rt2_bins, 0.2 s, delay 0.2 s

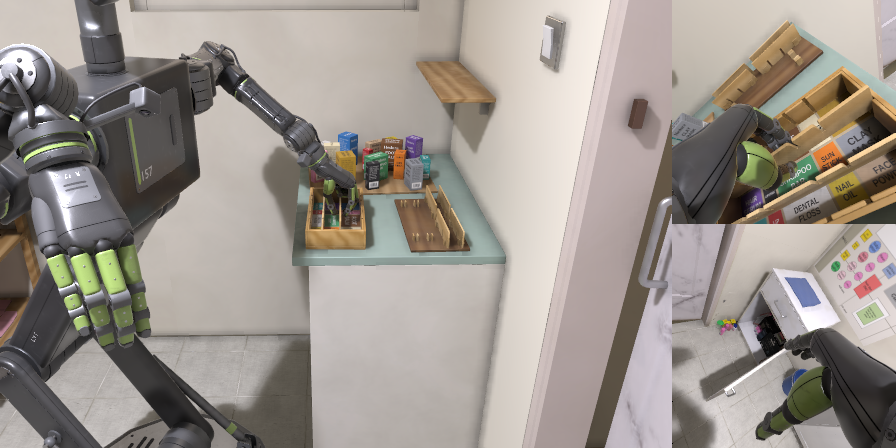R 317 -442 375, 0 -1 -100, 79 -62 0, 96, tips 15 -12 123, 21 106 124, 4 106 125, -13 107 122, -28 104 102. L 293 487 44, 0 -1 -100, -97 -25 0, 12, tips 14 -33 124, 23 -60 126, 5 -60 125, -10 -40 66, -22 -39 60. Base. Camera 663 -855 708, -24 86 -45, 96 27 0

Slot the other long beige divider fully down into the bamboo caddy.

0 128 128 128 128 128 128 0 128 128 128 128 128 128 128 128 128 128 128 128 128 128 128 128 128 142 129 129 128 221 128 128 128 128 128 128 128 128 128 128 128 128 128 128 128 128 128 128
